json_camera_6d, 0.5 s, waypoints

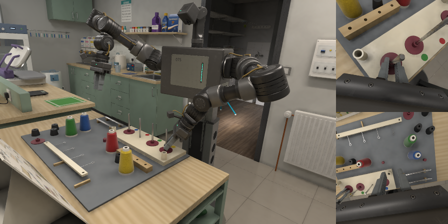R -337 -119 1025, -18 97 15, -73 -23 64, 30. L -5 150 940, -61 75 27, 5 -30 95, 16. Base. Camera 476, 4 -95 -30
{"right": {"position": [-0.337, -0.119, 1.025], "rotation": [-0.661, -0.009, -0.751, -0.728, -0.234, 0.644], "gripper": 0.030}, "left": {"position": [-0.005, 0.150, 0.940], "rotation": [-0.793, -0.592, -0.141, 0.053, -0.298, 0.953], "gripper": 0.016}, "base": [0.000, 0.000, 0.000]}

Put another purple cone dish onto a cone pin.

{"right": {"position": [-0.337, -0.119, 1.025], "rotation": [-0.661, -0.008, -0.751, -0.728, -0.234, 0.644], "gripper": 0.029}, "left": {"position": [-0.005, 0.152, 0.940], "rotation": [-0.793, -0.592, -0.141, 0.052, -0.298, 0.953], "gripper": 0.030}, "base": [0.000, 0.000, 0.000]}
